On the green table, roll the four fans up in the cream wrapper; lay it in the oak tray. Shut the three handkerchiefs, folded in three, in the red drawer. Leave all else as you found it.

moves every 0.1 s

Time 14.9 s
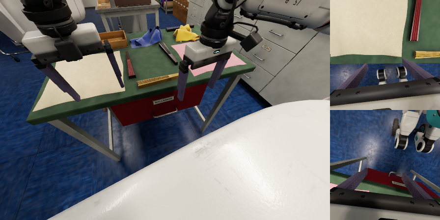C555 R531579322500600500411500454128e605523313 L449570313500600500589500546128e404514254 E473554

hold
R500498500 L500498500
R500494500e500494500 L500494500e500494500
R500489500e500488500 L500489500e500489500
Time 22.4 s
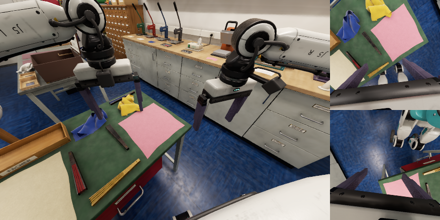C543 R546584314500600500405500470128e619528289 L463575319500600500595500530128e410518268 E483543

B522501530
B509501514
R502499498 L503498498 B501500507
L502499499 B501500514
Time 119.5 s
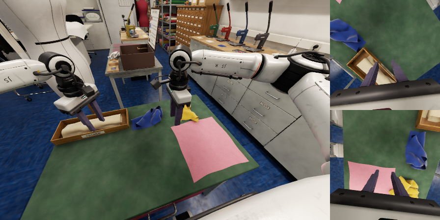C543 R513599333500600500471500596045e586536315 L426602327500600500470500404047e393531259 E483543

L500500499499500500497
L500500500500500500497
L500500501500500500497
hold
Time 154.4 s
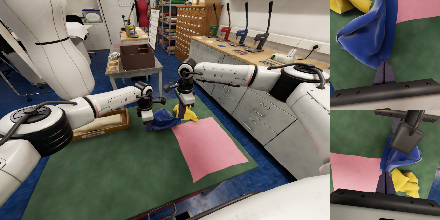C543 R523614351500600500475500597002e588542314 L479633345500600502527502404004e440550282 E483543

hold
hold
hold
hold
L499504500
hold
L499503500
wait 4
L499504500
hold
hold
R501497502 L498497500500499500500
R501494503500498500500 L497490499499498500500
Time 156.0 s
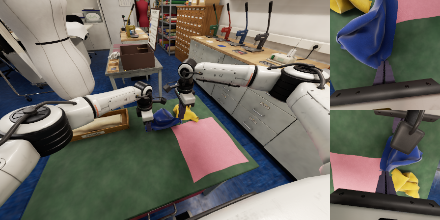C543 R523614351500600500475500597002e588542314 L479633345499600502527502404003e440549282 E483543

R502490503500497500500 L496482499499498500495
R502488503500497500500 L496478498
R502487504 L495476498499499500500
R501486503500499500500 L494475498
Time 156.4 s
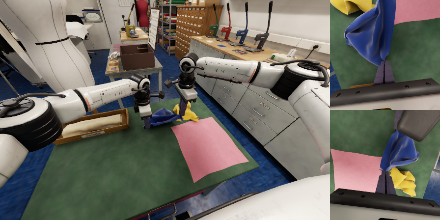C543 R524609352500600500471500596002e589540314 L477624344500600500530501404002e436544282 E483543

R499485502 L491474497
R496483501 L489472496
R492481500 L486469494500499500500
R490479499 L483468492
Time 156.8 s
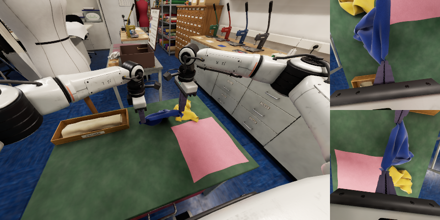C543 R522601353500600500471500596002e587537314 L472611342499600500530501405002e430537280 E483543

R488477498501500500500 L482466492500500500500
R487476498 L481465491
R487476497 L480466491500500500500
R487475497501500500500 L481467491500500500500
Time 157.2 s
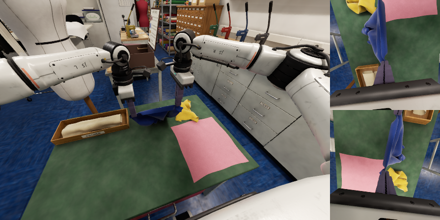C543 R517591352500600501471499596002e582533315 L464596338500600501530501405002e420528276 E483543

R488475497 L483468492500500501500
R489475497 L485469492
R489474497501500500500 L486468492501500500500
R490478497 L488474494
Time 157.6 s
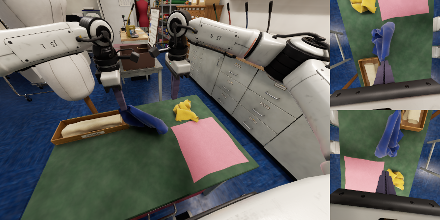C543 R511579350500600503471497596001e577527316 L457582335499600503530503405002e414521272 E483543

R495488498 L495487497
hold
hold
hold
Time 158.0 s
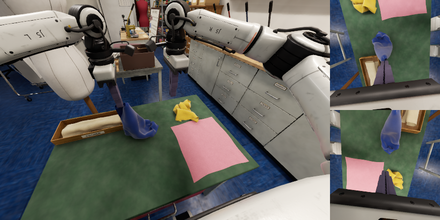C543 R510576350500600503471497596001e576526316 L456579334499600503530503405002e413519271 E483543

hold
R500500500 L500500500
hold
hold
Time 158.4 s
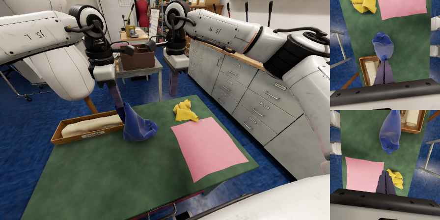C543 R510576350500600503471497596001e576526316 L456579334499600503530503405002e413519271 E483543

hold
hold
hold
hold
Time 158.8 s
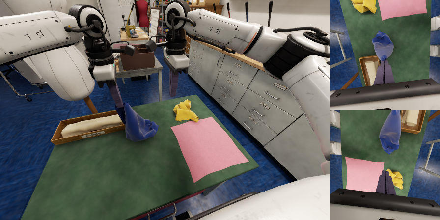C543 R510576350500600503471497596001e576526316 L456579334499600503530503405002e413519271 E483543

hold
hold
hold
hold
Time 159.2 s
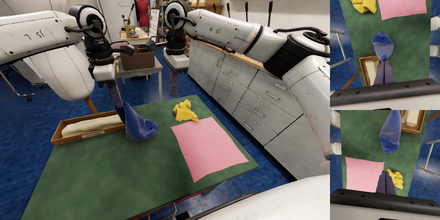C543 R510576350500600503471497596001e576526316 L456579334499600503530503405002e413519271 E483543

hold
hold
hold
hold
R493511500500500500508 L495502497
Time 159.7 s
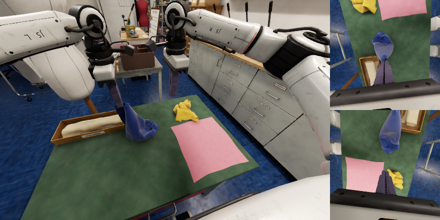C543 R510576350500600503471497596001e576526316 L456579334499600503530503405002e413519271 E483543

R486523500499500500520 L490504494499500500500
R481531500 L485506492
R478535501499500500531 L483506490498500499500
R477537500499500500500 L483506490
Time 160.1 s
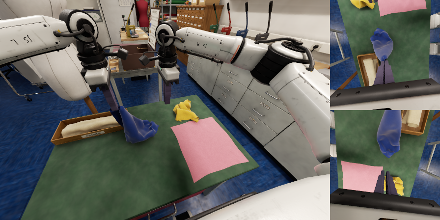C543 R504587350500600502471499596006e570531318 L451580331500600502530502405002e407521268 E483543

R478537499499500500520 L483507491498501500500
R481534499 L485508492
R484531498500500501504 L486508492
R485529498 L487508493
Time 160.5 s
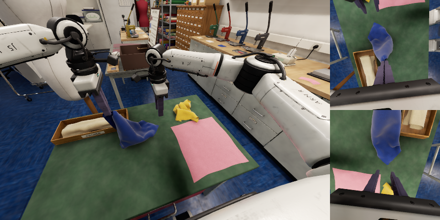C543 R494604349500600500471500596041e562539319 L443584327500600500529500404002e401522264 E483543

R486529497500500500503 L487509494
R487528497 L488509495
R489525498 L489509495
R491520498 L492508496
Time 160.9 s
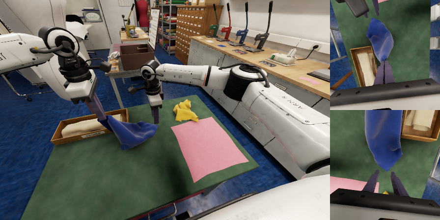C543 R488616348501600500471501596044e557545319 L438588324500600500529500404002e397524261 E483543

R493516498 L494506497
R496508500 L496503498
R499502500
hold
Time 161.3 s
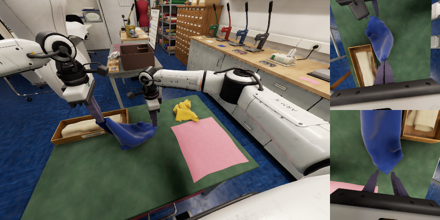C543 R486621348501600500471500596044e555547318 L436590323500600500529500404002e395525260 E483543

hold
hold
R498505499500498500503
R495511499500496500505
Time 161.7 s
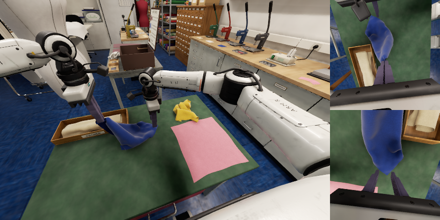C543 R486622347500600500469500595044e555547318 L436590323500600500529500404002e395525260 E483543

R493515498500495500500
R493515498500494500500
R495515498500495500500
R496514499500497501500
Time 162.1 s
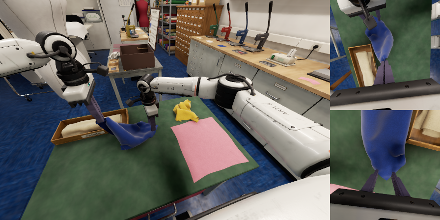C543 R483629347500600500462500592049e551550318 L436590323500600500529500404002e395525260 E483543

R497511499500498501500
R498510499500498500500
R498508500
R499506500
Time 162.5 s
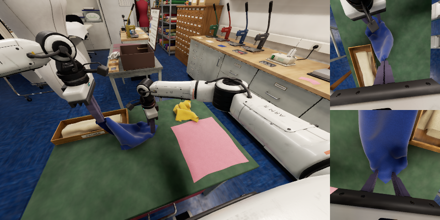C543 R482633346500600500460500591049e550553317 L436590323500600500529500404002e395525260 E483543

hold
R500501500
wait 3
R500501500
R500502500
hold
R500502500
R500503500
R500503500500499500490
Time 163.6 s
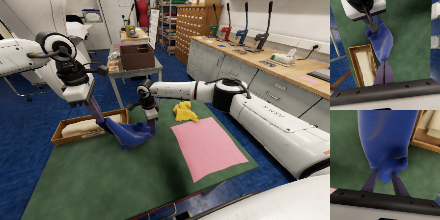C543 R482634347500600500460500592049e550553317 L436590323500600500529500404002e395525260 E483543

R500503500500499500490
R500503500500500500490
hold
hold
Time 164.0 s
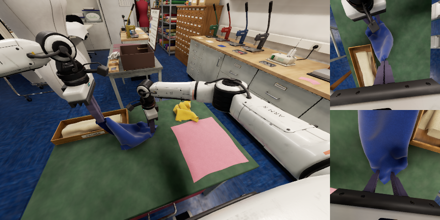C543 R482634347500600500459500591041e550553317 L436590323500600500529500404002e395525260 E483543

R500503500500500500490
R500503500500500500490
R500503500500500500490
R500503500500500500490
